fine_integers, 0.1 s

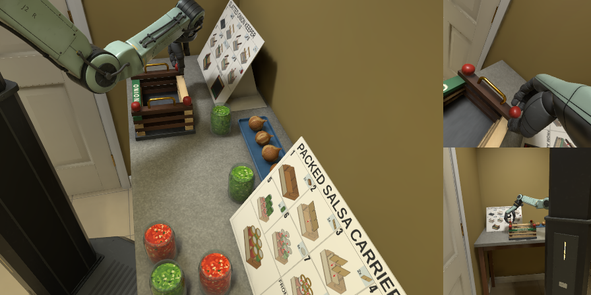R 114 606 135, 1 1 -100, -69 72 0, 29, tips 19 32 149, 31 80 150, 8 80 150, -14 48 80. Base. Camera 674 -304 711, -28 68 -68, 91 40 2
11449,60574,13527,-11726,29027,148,2901,1894,3189,14892,3121,8021,15015,795,7978,14993,-1358,4796,7992,0,0,0

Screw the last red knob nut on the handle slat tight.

11441,60579,13509,-16272,26819,56,2903,1914,3208,14891,3121,8014,15017,814,8005,15051,-1357,4796,8003,9,0,-5
